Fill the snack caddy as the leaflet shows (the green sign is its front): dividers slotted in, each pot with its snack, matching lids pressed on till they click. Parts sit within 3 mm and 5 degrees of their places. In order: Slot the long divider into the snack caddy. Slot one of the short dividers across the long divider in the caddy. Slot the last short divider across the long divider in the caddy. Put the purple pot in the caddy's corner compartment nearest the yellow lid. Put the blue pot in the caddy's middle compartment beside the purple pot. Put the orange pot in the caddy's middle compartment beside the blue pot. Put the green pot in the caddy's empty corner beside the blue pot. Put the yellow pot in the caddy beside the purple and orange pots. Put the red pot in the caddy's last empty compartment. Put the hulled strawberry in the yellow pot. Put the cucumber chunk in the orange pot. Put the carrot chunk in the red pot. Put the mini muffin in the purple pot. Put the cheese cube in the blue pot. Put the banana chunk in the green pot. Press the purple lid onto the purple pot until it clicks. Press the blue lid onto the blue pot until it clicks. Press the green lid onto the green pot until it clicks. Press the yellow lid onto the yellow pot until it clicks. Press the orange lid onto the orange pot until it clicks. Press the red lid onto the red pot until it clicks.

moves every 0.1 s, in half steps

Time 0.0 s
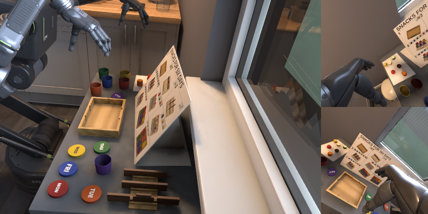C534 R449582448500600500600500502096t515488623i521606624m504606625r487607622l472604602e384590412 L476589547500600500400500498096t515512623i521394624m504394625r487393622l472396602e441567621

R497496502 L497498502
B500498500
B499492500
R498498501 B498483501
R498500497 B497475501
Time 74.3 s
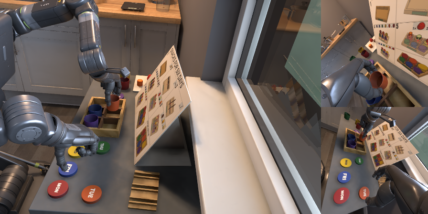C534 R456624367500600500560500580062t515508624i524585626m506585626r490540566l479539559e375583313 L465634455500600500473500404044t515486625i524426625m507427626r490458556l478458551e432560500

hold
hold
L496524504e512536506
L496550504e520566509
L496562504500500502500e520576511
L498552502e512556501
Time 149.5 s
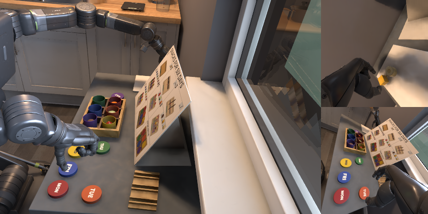C534 R456624367500600500560500580062t515508624i524585626m506585626r490540566l479539559e374582313 L522644546510597524408500538025t515481624i515425625m507456574r490460566l479461559e420585554

hold
hold
hold
L498496498
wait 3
L498522500t500497500i500503500
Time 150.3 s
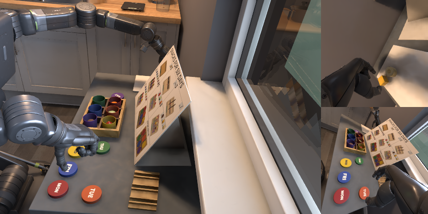C534 R456624367500600500560500580062t515508624i524585626m506585626r490540566l479539559e374582313 L523644545510596524408500538025t515481624i515425625m507456574r490460566l479461559e420585554

L498544500498502500500t500495500i500505500
L498546502t500495500i500505500
L498526502t500495500i500505500
L498510502500500500500t500496500i500505500
Lt500496500i500505500
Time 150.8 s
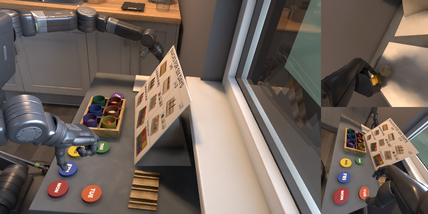C534 R456624367500600500560500580062t515508624i524585626m506585626r490540566l479539559e374582313 L523652545510597523408500539015t515474625i515432626m507456574r490460566l479461559e420590553

Lt500495500i500505500
Lt500495500i500506500
Lt500498499i500503499
Lt501495498i501506498m500500498r500500498l500500498
Lt500494498m500500497r500500497
Lt501492499i501506499m500500497l500500497
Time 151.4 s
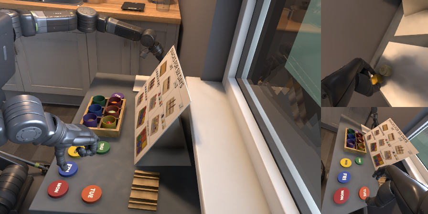C534 R456624367500600500560500580062t515508624i524585626m506585626r490540566l479539559e374582313 L523652545510597523408500539011t515472624i515436625m507456572r490460564l479461558e420590553

Lt500493499m500500497r500500497
Lm500500497r500500497l501499498
hold
L498490500m500500497r500499498l500499498
L498478500
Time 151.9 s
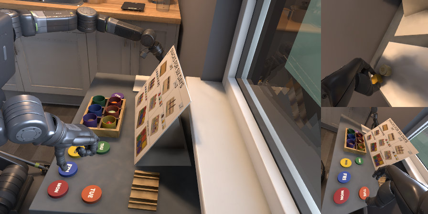C534 R456624367500600500560500580062t515508624i524585626m506585626r490540566l479539559e374582313 L523652545510597523408500539010t515471625i515436626m507456568r490459560l479460555e420590553

L490458496500498500500
L479442487500496500500e485458519
L457440472500494500500e469448535
L430452455500492500500e458446544
L410470442500490500500e450456548
